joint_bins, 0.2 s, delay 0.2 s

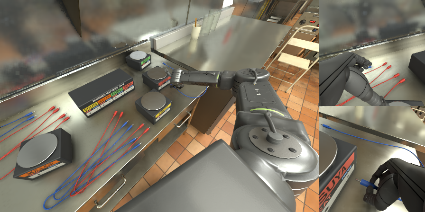R joints 69 62 -89 90 40 -66 134, 581 -418 26, 40 20 -90, 18 -98 -14, 1, tips 15 29 90, 16 47 92, 6 37 54, -9 36 48, -18 35 44. L joints 116 80 -120 103 85 -37 57, 561 361 211, 20 -50 -84, -94 -34 -3, 81, tips 13 10 103, 18 -89 104, 3 -90 105, -11 -90 102, -24 -88 86. Torso joints 791. Base. Head -30 51. Camera 119 -38 555, 54 -32 -78, -51 -86 0

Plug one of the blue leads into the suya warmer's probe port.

128 126 129 125 128 128 127 0 128 128 128 128 128 128 129 129 128 128 128 127 128 128 127 128 128 128 128 128 128 128 255 128 128 128 128 128 128 128 128 128 128 128 128 128 128 128 128 128 128 128 128 128
